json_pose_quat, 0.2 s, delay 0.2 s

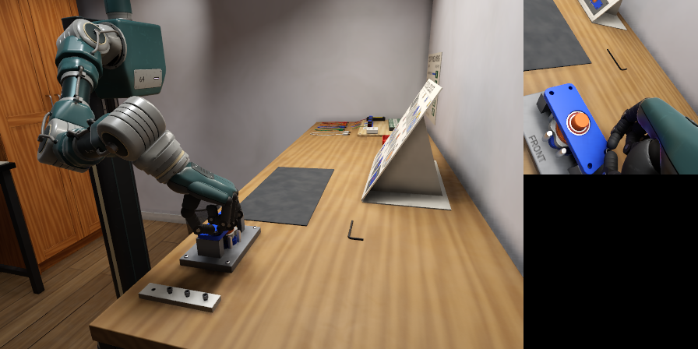R 567 -445 55, 0 0 -100, 85 53 0, 0, tips 16 36 106, 19 54 108, 6 44 66, -10 42 59, -21 41 53. Base. Camera 832 -896 318, -35 89 -30, 94 35 -6
{"arm": {"position": [0.567, -0.445, 0.055], "rotation": [0.002, -0.486, -0.874, -0.001], "gripper": 0.000, "thumb": [0.016, 0.036, 0.106], "index": [0.019, 0.054, 0.108], "middle": [0.006, 0.044, 0.066], "ring": [-0.010, 0.042, 0.059], "little": [-0.021, 0.041, 0.053]}, "base": [0.000, 0.000, 0.000]}

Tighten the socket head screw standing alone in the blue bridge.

{"arm": {"position": [0.568, -0.445, 0.054], "rotation": [0.004, -0.556, -0.831, -0.002], "thumb": [0.022, 0.057, 0.092], "index": [0.024, 0.034, 0.092], "middle": [0.006, 0.044, 0.065], "ring": [-0.010, 0.042, 0.058], "little": [-0.021, 0.041, 0.052]}}
